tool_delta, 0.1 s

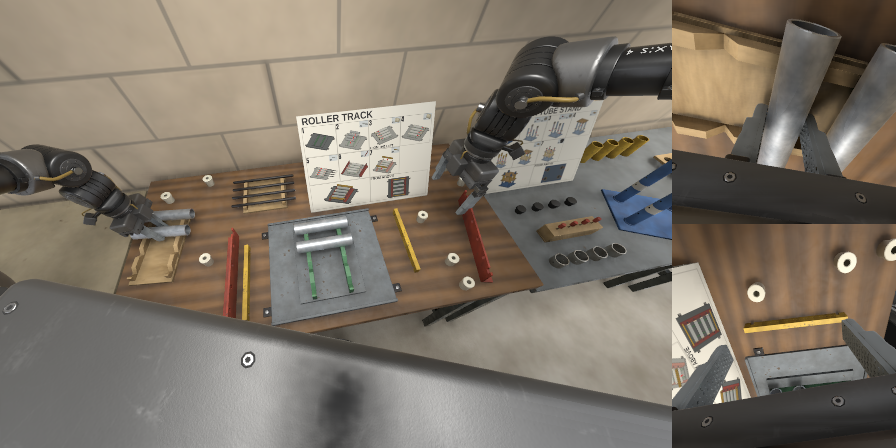R 289 465 397, -8 100 -2, 28 0 -96, 110. L -541 631 377, 21 98 2, -9 0 100, 33. Base. Head 10 57. Camera 666, 0 84 54, 100 0 0

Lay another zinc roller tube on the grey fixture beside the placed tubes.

R500500500 L492499480500500500467
